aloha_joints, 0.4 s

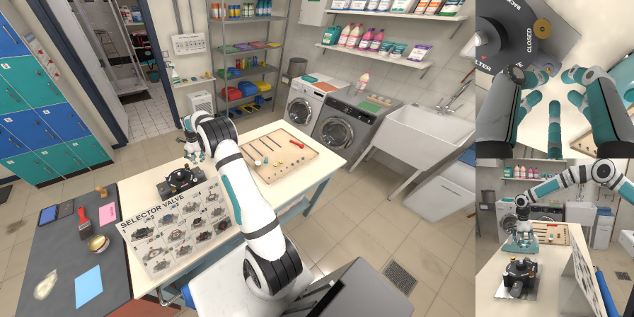R joints 4 50 69 0 60 103, 732 -43 159, 2 0 -100, -28 -96 -1, 38, tips 0 -27 146, 26 -8 147, 16 22 146, -16 22 147, -26 -8 146. Torso joints 767. Base. Head -33 44. Camera 11 141 856, 59 -39 -70, -55 -83 0
[0.065, 0.867, 1.205, 0.003, 1.052, 1.790, 0.24, 0.000, -0.027, 0.146, 0.026, -0.008, 0.147, 0.016, 0.022, 0.146, -0.016, 0.022, 0.147, -0.026, -0.008, 0.146, 0.767, 0.000, 0.000, 0.000, -0.584, 0.776]

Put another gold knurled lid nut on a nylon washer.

[0.145, 0.769, 1.369, 0.006, 0.990, 1.398, 0.24, 0.000, -0.027, 0.146, 0.026, -0.008, 0.147, 0.016, 0.022, 0.146, -0.016, 0.021, 0.147, -0.026, -0.008, 0.146, 0.767, 0.000, 0.000, 0.000, -0.584, 0.776]
